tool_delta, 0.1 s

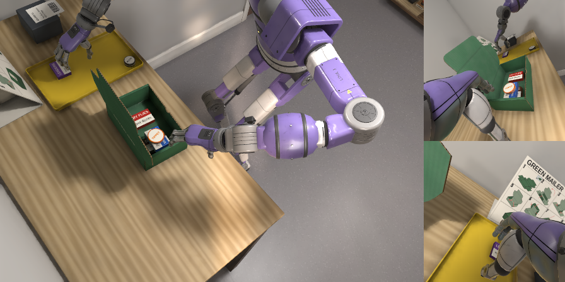R -315 1107 905, 1 100 0, -81 0 -59, 66, tips 15 7 125, 21 87 126, 4 87 125, -13 88 121. L 78 1048 571, -16 99 6, 91 17 -37, 96, tips 15 13 123, 21 -102 125, 4 -107 125, -13 -107 122. Base. Camera 1201, 11 87 49, 99 -13 0

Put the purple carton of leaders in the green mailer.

R457532513499499499501t500499500i500500500m500500500r500500500 L500500500t500500500i500496499m500501500r500500500 B500500500
